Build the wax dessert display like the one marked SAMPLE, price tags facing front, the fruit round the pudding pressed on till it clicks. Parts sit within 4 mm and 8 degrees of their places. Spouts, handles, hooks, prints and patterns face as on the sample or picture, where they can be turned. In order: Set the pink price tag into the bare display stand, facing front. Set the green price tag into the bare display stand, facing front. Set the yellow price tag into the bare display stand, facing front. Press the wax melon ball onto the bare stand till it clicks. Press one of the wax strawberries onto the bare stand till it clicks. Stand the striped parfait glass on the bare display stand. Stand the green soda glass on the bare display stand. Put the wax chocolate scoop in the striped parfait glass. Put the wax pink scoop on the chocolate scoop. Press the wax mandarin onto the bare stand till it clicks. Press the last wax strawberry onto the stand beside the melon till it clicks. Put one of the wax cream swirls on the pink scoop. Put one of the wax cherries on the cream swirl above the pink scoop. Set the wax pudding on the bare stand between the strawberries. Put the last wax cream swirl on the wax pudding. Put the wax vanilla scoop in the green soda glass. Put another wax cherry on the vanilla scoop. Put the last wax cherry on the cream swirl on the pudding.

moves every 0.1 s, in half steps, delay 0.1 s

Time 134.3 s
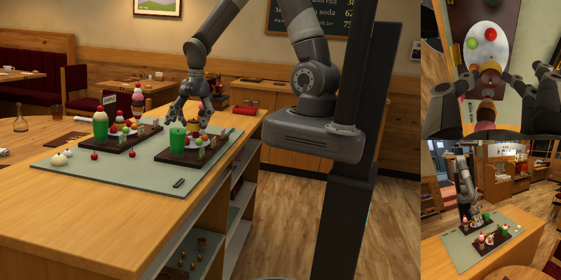C516 R489578583500600500404501529046t500464676i530595676m500533678r470594677e549437553

R489506470502502501500
R491512474
R496518485499500502500
R499524494
R500522500
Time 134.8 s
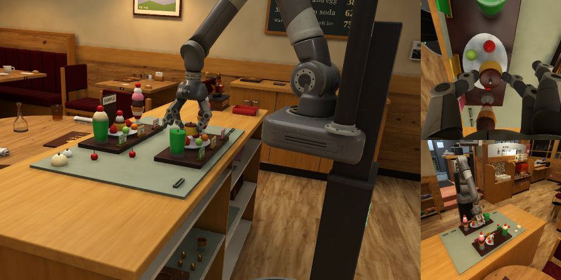C516 R486580576500600500405500530046t500464676i530595676m500533678r470594677e547437552

R500518500e492508514
R500516500e494508513
R500514500e491506509
R500512500e494506505
R500510500
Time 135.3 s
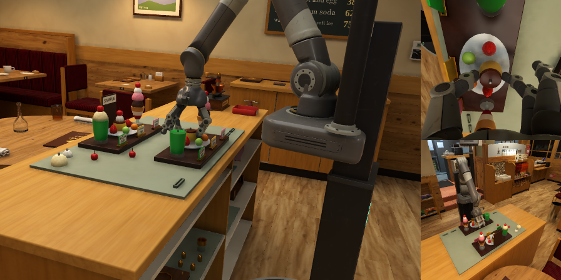C516 R486586576500600500404500530046t500464676i530595676m500533678r470594677e544439555

R500506500
R500502500
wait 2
R500500500t500506499m500491498
Rt500499500m500499500
Rt500498500m500501500
R500498500t500497500m500502500
R500488500t500497500m500504500
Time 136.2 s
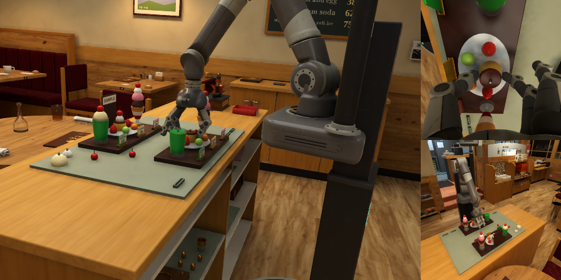C516 R486587576499600500404500530049t500462676i530595676m500534678r470594677e543440556

R500474500t500502500i500530481m500497499r500530480
R501448498t500507499i500526484m500489498r500526484
R503424500t500512498i500511493m500482496r500512492
R506402499t500501500i500509493m500501500r500509493
R508388496t500504500i500505496m500498500r500505496
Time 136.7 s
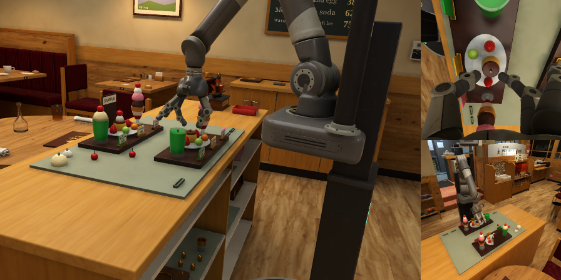C516 R487573576499600500404499530032t500468675i530617663m500524676r470616664e550435550

R509380494t500499501i500507494m500507502r500508494
R509380494
R508390496500500497500i500504496
R508404496
R506428495
